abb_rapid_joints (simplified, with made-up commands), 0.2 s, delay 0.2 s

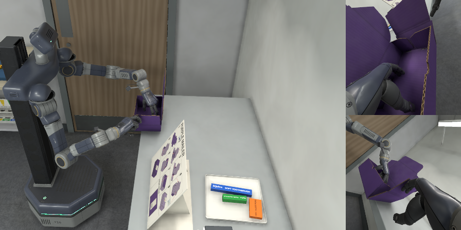R joints 43 31 -18 99 81 -76 -56, 539 -208 892, 56 46 -69, 39 59 71, 66, tips 15 6 124, 23 86 126, 6 88 125, -10 40 66, -21 39 60. L joints 23 72 -64 73 69 -70 -7, 598 35 816, 1 0 -100, -65 76 -1, 85, tips 14 5 124, 23 -94 125, 6 -97 125, -10 -41 60, -22 -40 54. Torso joints 400. Base. Camera 711 -1566 2001, 2 80 -60, 100 1 4
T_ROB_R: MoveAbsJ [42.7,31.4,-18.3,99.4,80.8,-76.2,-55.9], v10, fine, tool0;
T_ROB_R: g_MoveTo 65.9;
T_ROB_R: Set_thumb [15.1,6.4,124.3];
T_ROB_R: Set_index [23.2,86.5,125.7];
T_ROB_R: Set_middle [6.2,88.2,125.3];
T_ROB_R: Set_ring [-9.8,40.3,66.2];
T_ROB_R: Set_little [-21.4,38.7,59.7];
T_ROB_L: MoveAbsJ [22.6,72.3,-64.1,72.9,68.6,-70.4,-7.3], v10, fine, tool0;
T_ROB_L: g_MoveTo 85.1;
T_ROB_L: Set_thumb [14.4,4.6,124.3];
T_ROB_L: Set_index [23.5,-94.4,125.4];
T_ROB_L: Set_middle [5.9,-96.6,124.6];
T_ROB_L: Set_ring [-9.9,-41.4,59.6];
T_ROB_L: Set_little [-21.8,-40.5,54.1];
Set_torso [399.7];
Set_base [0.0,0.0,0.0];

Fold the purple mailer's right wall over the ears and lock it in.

T_ROB_R: MoveAbsJ [37.0,35.5,-20.2,100.0,79.3,-73.4,-51.9], v150, fine, tool0;
T_ROB_R: g_MoveTo 41.9;
T_ROB_R: Set_thumb [15.3,11.8,124.3];
T_ROB_R: Set_index [24.0,81.3,125.7];
T_ROB_R: Set_middle [6.1,81.6,125.0];
T_ROB_R: Set_ring [-9.8,40.3,63.2];
T_ROB_R: Set_little [-20.4,38.8,58.5];
T_ROB_L: MoveAbsJ [22.6,71.3,-64.8,72.4,68.4,-70.1,-7.9], v50, fine, tool0;
T_ROB_L: g_MoveTo 70.5;
T_ROB_L: Set_thumb [15.4,0.5,125.3];
T_ROB_L: Set_index [23.5,-95.1,125.9];
T_ROB_L: Set_middle [5.9,-94.6,125.6];
T_ROB_L: Set_ring [-9.9,-41.4,61.6];
T_ROB_L: Set_little [-20.8,-39.5,56.1];
Set_torso [398.9];
Set_base [0.0,0.1,0.0];
